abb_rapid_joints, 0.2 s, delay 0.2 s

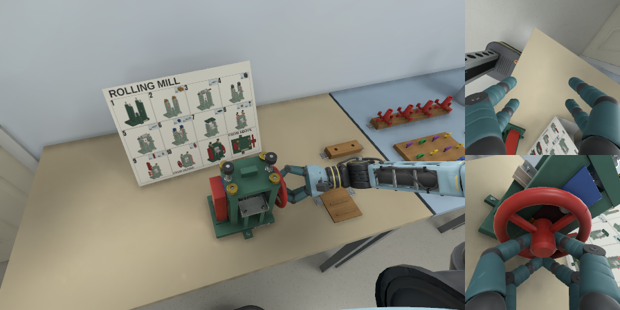R joints 52 73 -100 89 5 50 87, 419 -243 915, 29 91 -29, 72 -1 69, 19, tips 18 -17 129, 19 18 130, -19 4 126, -19 -5 126. L joints 97 100 -83 126 -82 102 57, 332 392 1126, 0 0 -100, 87 50 0, 72, tips 19 44 131, 19 -44 131, -19 -44 131, -19 43 131. Torso joints 787. Base. Camera 127 -30 1480, 60 -17 -78, -28 -96 -1
T_ROB_R: MoveAbsJ [52.5,73.1,-100.4,88.5,4.7,50.4,87.2], vmax, fine, tool0;
T_ROB_R: g_MoveTo 19.2;
T_ROB_R: Set_thumb [17.7,-16.9,128.8];
T_ROB_R: Set_index [18.6,18.5,129.9];
T_ROB_R: Set_middle [-18.6,4.5,125.8];
T_ROB_R: Set_ring [-18.6,-4.8,126.0];
T_ROB_L: MoveAbsJ [97.2,99.6,-82.8,126.0,-82.2,101.8,57.2], vmax, fine, tool0;
T_ROB_L: g_MoveTo 71.6;
T_ROB_L: Set_thumb [18.5,44.0,131.1];
T_ROB_L: Set_index [18.6,-43.8,131.0];
T_ROB_L: Set_middle [-18.6,-43.7,131.3];
T_ROB_L: Set_ring [-18.6,43.5,131.4];
Set_torso [786.8];
Set_base [0.0,0.0,0.0];

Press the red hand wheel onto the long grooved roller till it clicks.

T_ROB_R: MoveAbsJ [52.7,72.8,-100.3,91.8,4.4,46.8,87.3], vmax, fine, tool0;
T_ROB_R: g_MoveTo 4.5;
T_ROB_R: Set_thumb [19.1,16.0,109.5];
T_ROB_R: Set_index [18.6,-28.6,93.0];
T_ROB_R: Set_middle [-18.6,-27.0,98.2];
T_ROB_R: Set_ring [-18.6,26.8,98.3];
T_ROB_L: MoveAbsJ [97.0,100.4,-83.0,125.5,-82.4,101.4,55.9], vmax, fine, tool0;
T_ROB_L: g_MoveTo 72.0;
T_ROB_L: Set_thumb [18.5,43.7,131.1];
T_ROB_L: Set_index [18.6,-44.2,131.0];
T_ROB_L: Set_middle [-18.6,-43.4,131.3];
T_ROB_L: Set_ring [-18.6,43.2,131.3];
